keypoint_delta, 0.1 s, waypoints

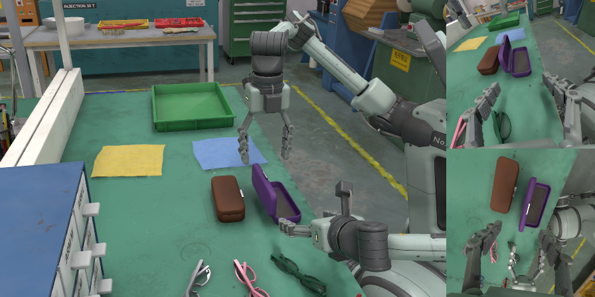R 92 428 821, 1 100 0, 98 -1 21, 80. L 172 530 716, -23 44 87, 97 0 26, 90. Camera 599, 0 45 89, 100 0 0

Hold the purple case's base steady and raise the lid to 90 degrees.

done
